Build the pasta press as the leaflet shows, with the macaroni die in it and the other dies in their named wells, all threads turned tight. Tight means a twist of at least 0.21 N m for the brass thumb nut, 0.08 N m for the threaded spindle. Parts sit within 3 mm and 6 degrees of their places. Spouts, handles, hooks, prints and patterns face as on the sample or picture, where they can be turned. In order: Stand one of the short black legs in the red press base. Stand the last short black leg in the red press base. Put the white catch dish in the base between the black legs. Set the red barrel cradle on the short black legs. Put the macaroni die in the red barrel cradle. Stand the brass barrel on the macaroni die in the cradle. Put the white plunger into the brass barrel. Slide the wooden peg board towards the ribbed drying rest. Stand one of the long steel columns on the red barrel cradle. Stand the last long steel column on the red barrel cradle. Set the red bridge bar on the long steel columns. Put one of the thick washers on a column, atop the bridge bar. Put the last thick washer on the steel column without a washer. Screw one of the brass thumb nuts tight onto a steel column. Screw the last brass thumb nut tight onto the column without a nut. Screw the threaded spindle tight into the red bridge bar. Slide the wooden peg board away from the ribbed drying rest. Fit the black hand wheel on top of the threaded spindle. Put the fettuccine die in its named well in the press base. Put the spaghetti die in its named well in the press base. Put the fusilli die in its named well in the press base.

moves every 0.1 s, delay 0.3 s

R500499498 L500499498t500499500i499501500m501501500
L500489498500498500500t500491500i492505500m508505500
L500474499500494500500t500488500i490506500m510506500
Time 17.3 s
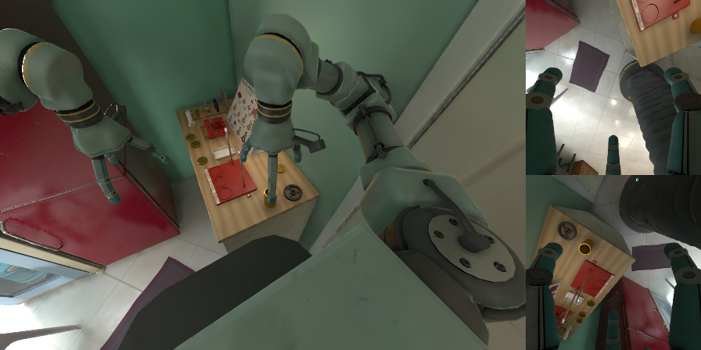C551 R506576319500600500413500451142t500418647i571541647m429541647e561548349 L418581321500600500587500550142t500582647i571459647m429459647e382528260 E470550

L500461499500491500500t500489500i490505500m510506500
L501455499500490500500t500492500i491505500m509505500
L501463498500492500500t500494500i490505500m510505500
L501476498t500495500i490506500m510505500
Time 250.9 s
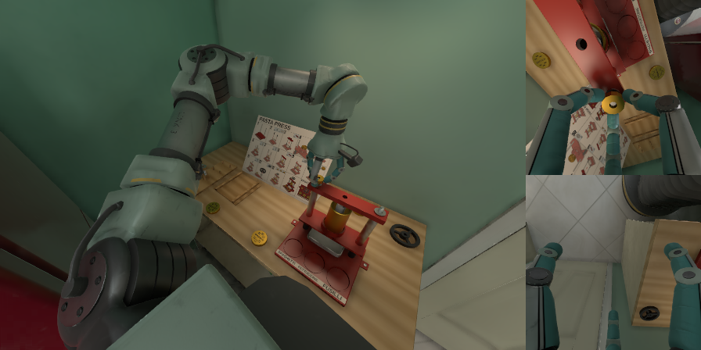C540 R618597244500600500459500591142t500418647i571541647m429541647e633557178 L541579344499600498447498415031t500524646i520489646m480488646e471514350 E544539

L499499499501428500500t500501500
L499499499500427500500i501499500m499499500
L499499499500427500500t500502501m498499501
L499499499500427500500i501498501
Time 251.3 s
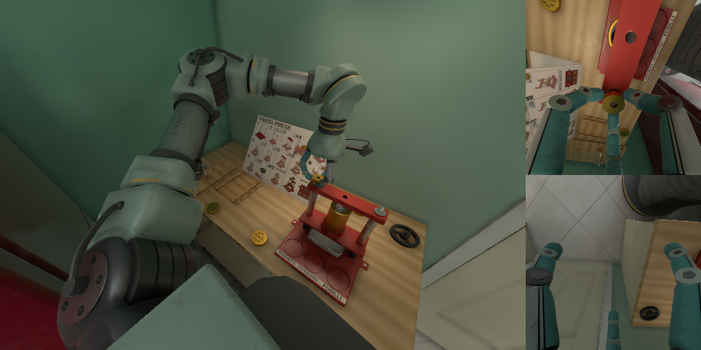C540 R618597244500600500459500591142t500418647i571541647m429541647e633557178 L541579345500600499520499402033t500525646i522489646m479488646e471516350 E544539

L499499499500428500500
L499499499500428500500
L499499500500428500500m499499500
L498499500500427500500
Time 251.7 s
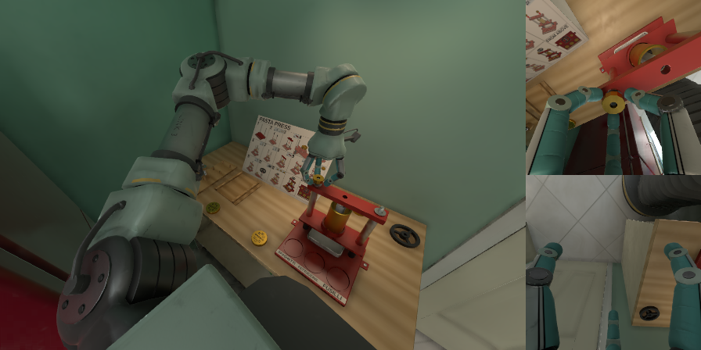C540 R618597244500600500459500591142t500418647i571541647m429541647e633557178 L541579344500600500584500445036t500527647i523487646m478487646e471517351 E544539

L499499499500427500500
L499499499500427500500e503504501
L499499499500428501500
L499498499500428500500
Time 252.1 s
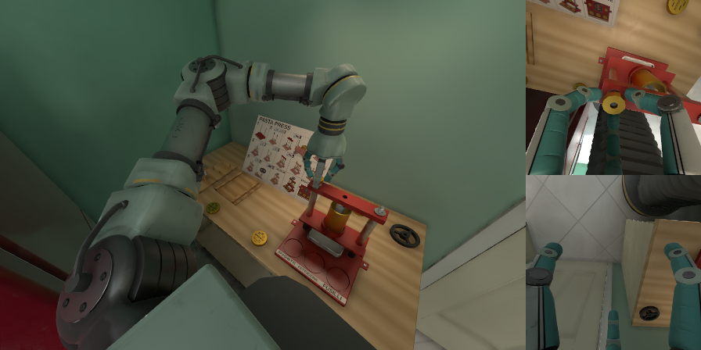C540 R618597244500600500459500591142t500418647i571541647m429541647e633557178 L541579344501600500598500521037t500527647i523487647m477487646e470519352 E544539

L499498499500428500500
L499499500500427500500
L499499500499427500500
L499499500499427500500
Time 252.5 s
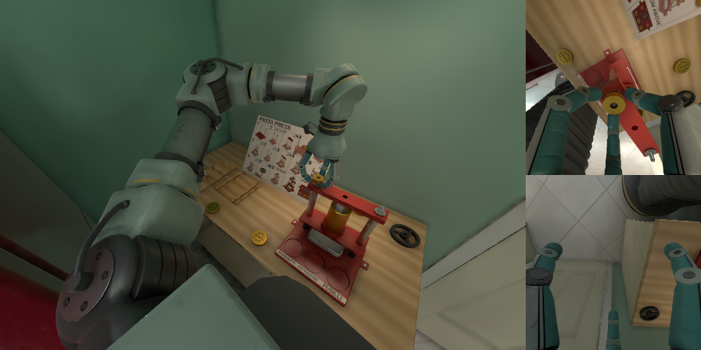C540 R618597244500600500459500591142t500418647i571541647m429541647e633557178 L541579344500600500554500584038t500527647i523487647m477486646e471520352 E544539

L499499499500428500500
L499499499500428500500
L499499499500428500500
L499499499500427500500
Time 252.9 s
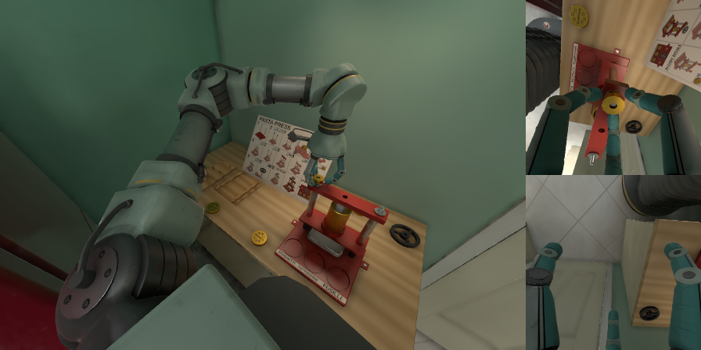C540 R618597244500600500459500591142t500418647i571541647m429541647e633557178 L541579345500600499478501597038t500527647i523487647m477486646e471523353 E544539

L499499499500427500500
L499499500500427500500
L498499500500431500500
L499499500499450500500
